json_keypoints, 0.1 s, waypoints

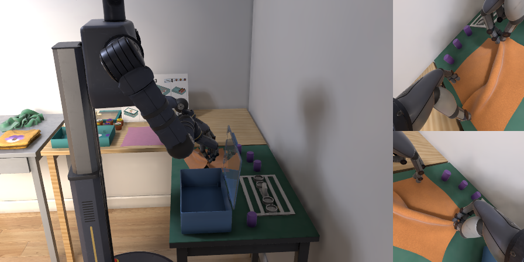R 397 122 52, 1 3 -100, 100 8 1, 0, tips 18 48 121, 25 58 127, 6 51 123, -11 43 56, -22 42 51. L 402 315 41, -1 0 -100, -94 34 1, 84, tips 15 3 125, 24 -96 125, 6 -96 126, -10 -40 66, -21 -39 60. Base. Camera 103 -1249 765, 16 91 -38, 98 -18 -1
{"right": {"points": [396.2, 118.4, 172.0, 386.9, 121.6, 52.0, 406.9, 123.1, 52.2], "thumb": [18.2, 48.4, 121.2], "index": [24.6, 57.6, 126.9], "middle": [5.8, 51.4, 123.1], "ring": [-10.5, 42.7, 55.8], "little": [-22.1, 41.7, 50.7]}, "left": {"points": [403.4, 315.2, 161.5, 353.2, 333.0, 42.0, 451.4, 297.5, 41.0], "thumb": [14.6, 3.1, 124.6], "index": [24.1, -96.1, 125.3], "middle": [6.3, -96.4, 125.5], "ring": [-9.8, -40.0, 65.8], "little": [-21.4, -39.0, 59.5]}, "base": [0.0, 0.0, 0.000]}

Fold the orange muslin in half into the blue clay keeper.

{"right": {"points": [396.2, 118.5, 171.6, 386.9, 121.8, 51.5, 406.8, 123.3, 51.7], "thumb": [16.7, 54.4, 118.7], "index": [21.4, 44.7, 122.4], "middle": [6.1, 49.0, 121.4], "ring": [-9.9, 41.7, 56.7], "little": [-21.6, 41.5, 50.8]}, "left": {"points": [401.9, 315.5, 160.4, 351.6, 333.4, 40.9, 449.2, 297.1, 39.8], "thumb": [14.9, 2.2, 124.6], "index": [24.1, -96.2, 125.3], "middle": [6.3, -96.5, 125.5], "ring": [-9.9, -40.2, 65.1], "little": [-20.6, -39.1, 59.6]}, "base": [0.3, 0.0, -0.001]}
